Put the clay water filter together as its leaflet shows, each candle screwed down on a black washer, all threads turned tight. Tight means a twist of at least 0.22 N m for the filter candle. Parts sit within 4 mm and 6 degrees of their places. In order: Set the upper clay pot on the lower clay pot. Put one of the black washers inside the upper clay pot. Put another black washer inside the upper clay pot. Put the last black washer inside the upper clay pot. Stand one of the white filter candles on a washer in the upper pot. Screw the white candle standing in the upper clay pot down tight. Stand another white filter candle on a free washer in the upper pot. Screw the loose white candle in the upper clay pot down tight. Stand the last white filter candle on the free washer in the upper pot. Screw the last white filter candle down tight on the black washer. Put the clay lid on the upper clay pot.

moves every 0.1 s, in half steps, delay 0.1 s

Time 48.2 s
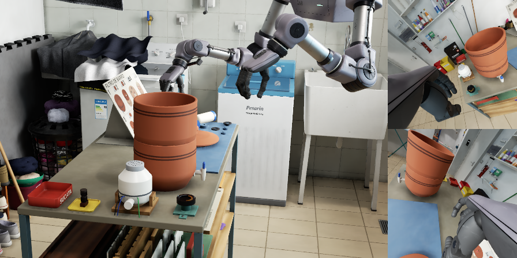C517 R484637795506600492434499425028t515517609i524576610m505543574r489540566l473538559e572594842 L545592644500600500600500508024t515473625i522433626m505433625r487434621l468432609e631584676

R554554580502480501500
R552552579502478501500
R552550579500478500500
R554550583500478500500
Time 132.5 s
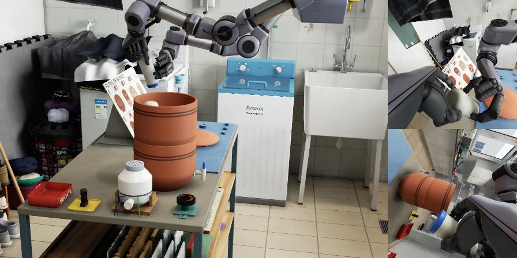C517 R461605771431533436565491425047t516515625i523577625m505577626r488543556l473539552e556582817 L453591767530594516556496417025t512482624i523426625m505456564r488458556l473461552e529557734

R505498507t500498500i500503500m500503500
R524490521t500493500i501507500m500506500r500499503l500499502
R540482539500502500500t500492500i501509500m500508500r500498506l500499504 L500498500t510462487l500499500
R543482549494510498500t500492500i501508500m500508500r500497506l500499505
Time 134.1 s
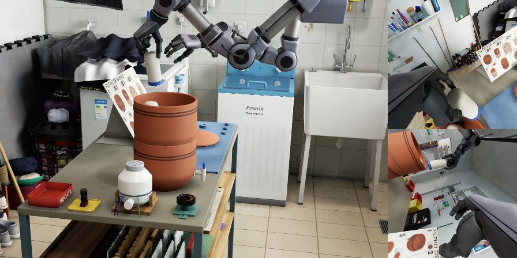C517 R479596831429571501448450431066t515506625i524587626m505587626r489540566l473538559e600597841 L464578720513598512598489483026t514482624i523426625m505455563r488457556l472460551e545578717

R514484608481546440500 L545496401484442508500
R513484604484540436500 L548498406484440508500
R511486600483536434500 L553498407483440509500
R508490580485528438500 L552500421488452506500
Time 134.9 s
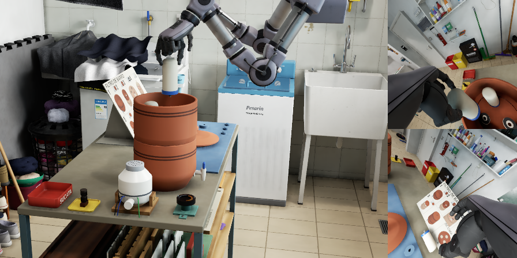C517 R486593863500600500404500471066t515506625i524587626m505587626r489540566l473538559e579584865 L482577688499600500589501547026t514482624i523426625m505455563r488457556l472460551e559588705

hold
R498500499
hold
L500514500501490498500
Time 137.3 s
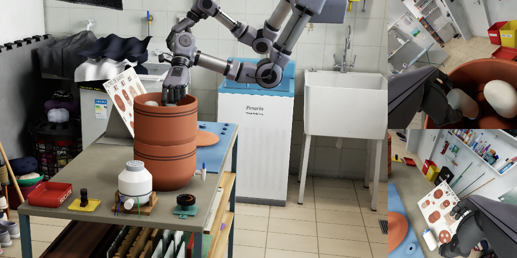C517 R486593863500600500405500470066t515506625i524587626m505587626r489540566l473538559e579584865 L482616688502600499532500595027t514483624i523427625m505455563r488457556l472460551e566592720

L494504498500594500500
L496504499500606500500
L494504501500610500500
L494504501502610501500
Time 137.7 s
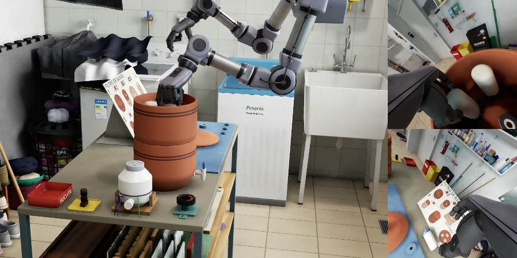C517 R486593863500600500405500470066t515506625i524587626m505587626r489540566l473538559e579584865 L481616688501600498590500544027t515484624i523428625m505455563r488457556l472460551e578596707

L493504502502610501500
L495504503502606501500
L496504505502608501500
L498504506503608500500
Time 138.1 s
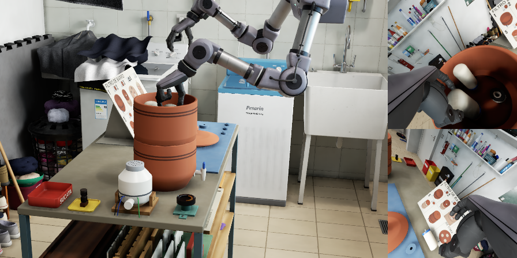C517 R486593863500600500405500470066t515506625i524587626m505587626r489540566l473538559e579584865 L480616688500600498594500467028t516485624i523429625m505455563r488457556l472460551e580591683

L498502506503610500500i497534486
L498502506502608501500
L501500506502604501500
L501496506502586501500
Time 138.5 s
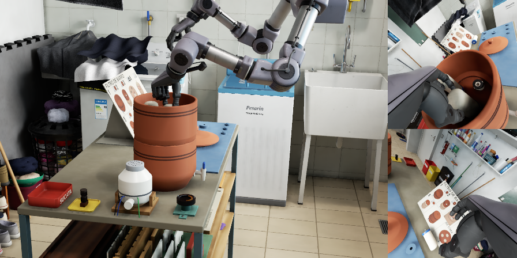C517 R486593863500600500404500470066t515506625i524587626m505587626r489540566l473538559e579584865 L480616689498600499543499410028t517485624i523428625m505455563r488457556l472460551e567582675

L499494504503564500500
L499494504503538500500
hold
hold
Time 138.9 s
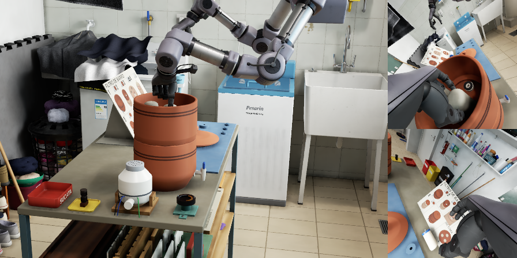C517 R486593863500600500405500470066t515506625i524587626m505587626r489540566l473538559e579584865 L480616689498600500514501401028t516485624i523428625m505455563r488457556l472460551e559580677

Lt504459487
L499496502500500500500t503468492i498527491
L498494499t501489499i499510498
L500492497500496497500t501500500i500499500
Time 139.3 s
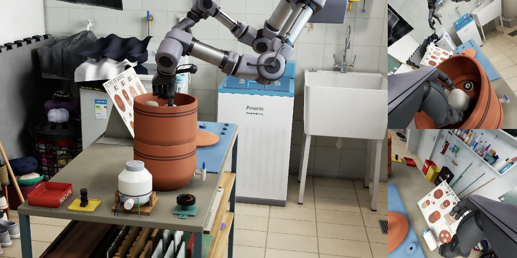C517 R486593863500600500405500470066t515506625i524587626m505587626r489540566l473538559e579584865 L480616689498600500514500401028t515485624i523428625m505455563r488457556l472460551e559580677

L500486497500476497500t501501500
L498482496500452497500
L501486496500422500500t501501500i500501500
L502492497500400500500t500503500i500498500
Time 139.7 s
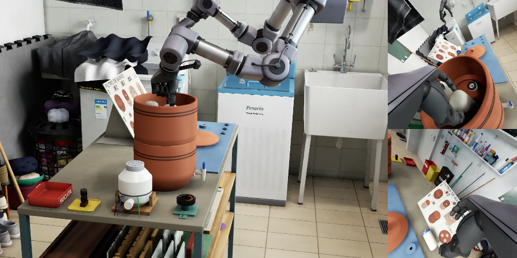C517 R486593863500600500405500470066t515506625i524587626m505587626r489540566l473538559e579584865 L480613689500600500547500412030t516486624i523427626m505455563r488457556l472460551e567581673

L504498498500390500500t500505500i501494500m500501504r500501503l500501503
L503500500500388500500t499502500m500501507r500501505l500501504
L503500500499386502500t499499500m500501507r500501505l500501504
L504500498499388502500m500500506r500501506l500501504
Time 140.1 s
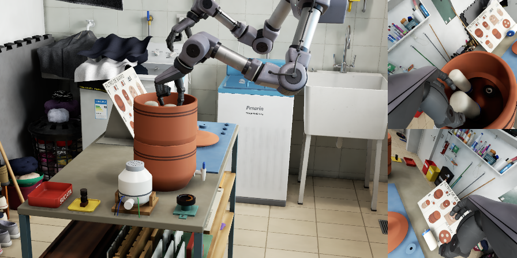C517 R486593863500600500404500470066t515506625i524587626m505587626r489540566l473538559e579584865 L481612688501600500597499474036t515489625i523421626m505457569r488459560l473461555e580590682

L504502498499384502500i500499500m500500504r500501505l500501504
L506502499498384499500t500499500l500501503
L506502502498388499500m500500502l500501502
L503500502497386498500r500500501
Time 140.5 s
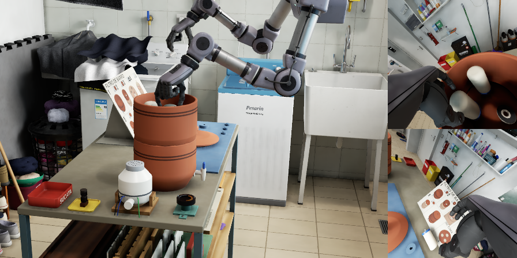C517 R486593863500600500404500470066t515506625i524587626m505587626r489540566l473538559e579584865 L482612688500600502589500546034t515488625i523420626m505457573r489460565l473462559e579596702

L503504505497386498500
L502506507497388498500
L502512504497410498500
L502514501497436498500t500499500i500502500
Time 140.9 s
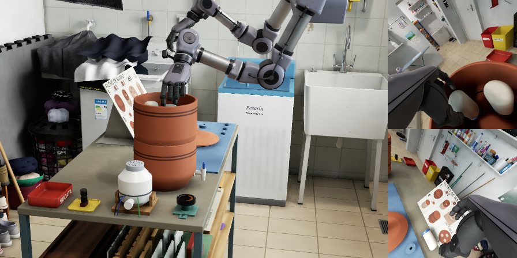C517 R486593863500600500404500470066t515506625i524587626m505587626r489540566l473538559e579584865 L482614688499600501521500598034t515488625i523420626m505457574r489460566l473462559e565591721

L503512502500464497500t500495500i500505500
L500508503
Lt500496500i500505500
L500504500500504500500t500498500i500502500
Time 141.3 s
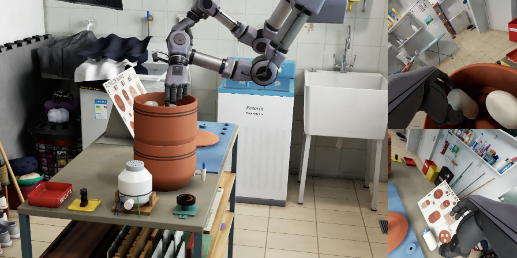C517 R486593863500600500405500470066t515506625i524587626m505587626r489540566l473538559e579584865 L482615689500600500505500600029t515485625i523424626m505457574r489460566l473462559e562589721

L500502500500524500500t500492499i499508499m500500498r500500498l500500499
L500502500500550500500t501485497i499514497m500500497r500500497l500500497
L500502497500578500500t501483497i499517496m500500497r500500497
L498502496500602500500t502482497i499518496m500500497r500500497l500500498
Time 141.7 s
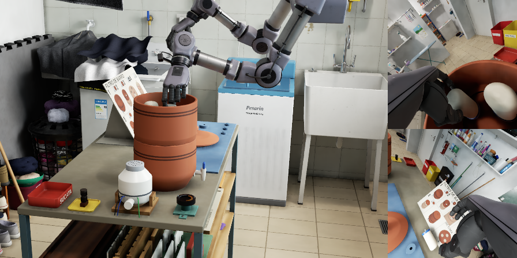C517 R486593863500600500405500470066t515506625i524587626m505587626r489540566l473538559e579584865 L482616688500600500538500592027t515483624i523425625m505457572r489459563l473462557e569593719

L498502496500612500500m500500497r500500497l500500498
L497502498500616500500m500500497r500500497l500500498
L497502498502616501500m500500497r500500497l500500498
L496502499502612501500
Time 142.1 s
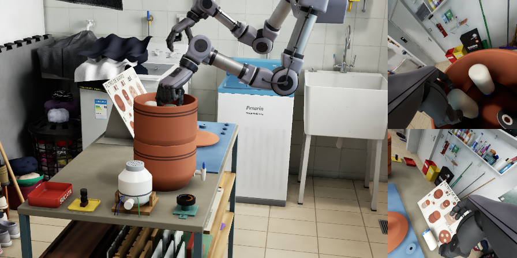C517 R486593863500600500405500470066t515506625i524587626m505587626r489540566l473538559e579584865 L481616688501600500594499534027t515484624i523426625m505457568r489459559l473462554e580596703

L496502499502616501500m500500497r500499497l500499498
L497502500502616501500
L497502500502616501500m500500497l500499498
L496502502503612500500t501481497m500499498r500499499
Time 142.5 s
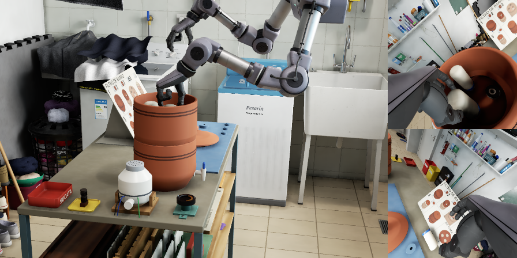C517 R486593863500600500405500470066t515506625i524587626m505587626r489540566l473538559e579584865 L481616688500600499588499452027t515484624i523427625m505457565r488459556l473461552e579589678

L496502502503612500500
L498500503503610500500m500499499r500499499l500499499
L499500502503590500500
L499500502503568500500
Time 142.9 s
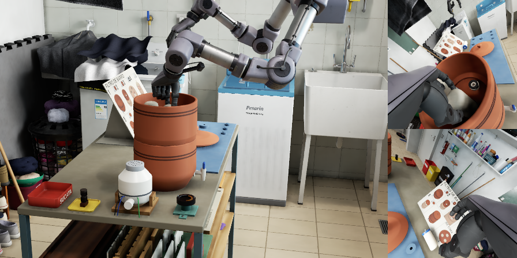C517 R486593863500600500404500470066t515506625i524587626m505587626r489540566l473538559e579584865 L481616689500600500537500407028t515484624i523426625m505455563r488457556l472461551e567582674

L499500502500538500500
hold
L497500500
hold
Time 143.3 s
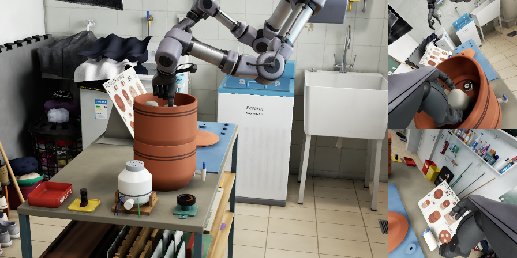C517 R486593863500600500405500470066t515506625i524587626m505587626r489540566l473538559e579584865 L481616689500600500514500401028t515484624i523426625m505455563r488457555l472460551e559579677

Lt501486498i499512498
Lt500495499i500504499
L498496499501496498500t500501500i500499500
L498490499501476498500
L498484499500450500500
L502488497500422500500t500501500i500499500
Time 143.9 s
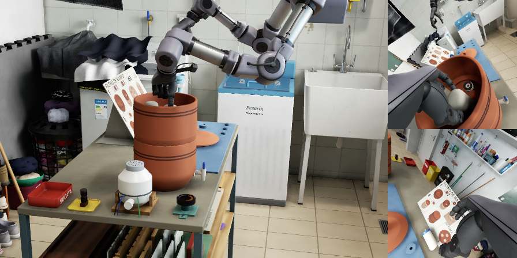C517 R486593863500600500404500470066t515506625i524587626m505587626r489540566l473538559e579584865 L480614689500600500526500403031t515486624i523424626m505455563r488457555l472460551e563580675

L502492497500400500500t500503500i500497500m500500501r500500501
L502496497500388500500i500496500m500501505r500502505l500501504
L501498498500388500500t500501500m500500506r500503506l501502506
L503500500500388500500m500500506r500502507l500502506
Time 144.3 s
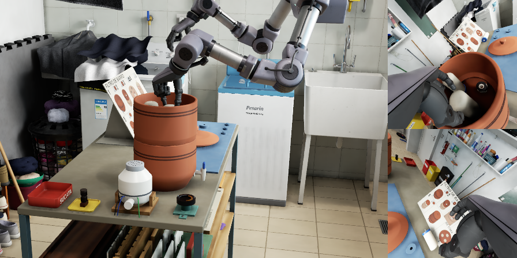C517 R486593863500600500404500470066t515506625i524587626m505587626r489540566l473538559e579584865 L481613688501600500584499446034t515488624i523421625m505456566r488459559l473461553e578588677

L504500498499386502500i500499500m500500506r500500505l500501504
L504500498499386502500m500501505r500500504l500500503
L504502501498384499500
L503502502497388498500
